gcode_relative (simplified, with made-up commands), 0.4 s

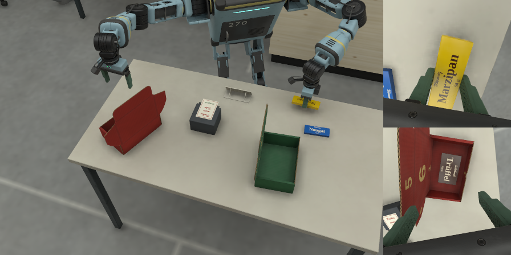R 501 -639 321, 1 1 -100, -52 -85 -1, 99. L 540 183 50, -1 0 -100, -85 53 1, 42. Base. Camera 1684 -419 1445, -62 3 -78, 14 99 -7

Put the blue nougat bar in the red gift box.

T1 G91 G1 X-19.8 Y88.0 Z14.6 A0.3 B0.2 C10.6 S99.1
T2 G91 G1 X0.0 Y0.0 Z0.0 A0.0 B0.0 C0.0 S39.0
